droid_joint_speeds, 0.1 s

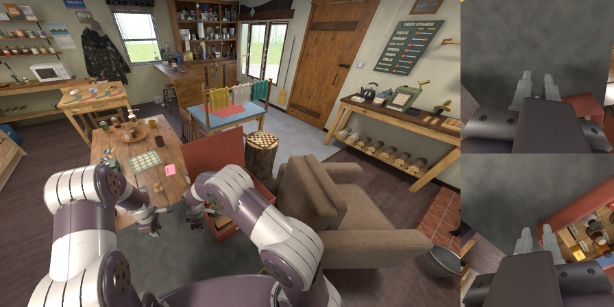R joints -41 30 30 86 0 34 -49, 375 85 190, 0 0 -100, 100 0 0, 22. L joints 15 16 37 105 0 23 75, 380 277 192, 0 0 -100, 100 0 0, 22. Torso joints 808. Base. Camera 30 -8 894, 77 -10 -64, -13 -99 0

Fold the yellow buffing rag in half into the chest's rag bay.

[0.01, -0.01, 0.01, 0.01, 0.01, -0.01, -0.02, 0.77, -0.02, -0.01, -0.01, 0.00, -0.01, 0.02, 0.03, 0.76, 0.000, -0.198, 0.216, 0.60]
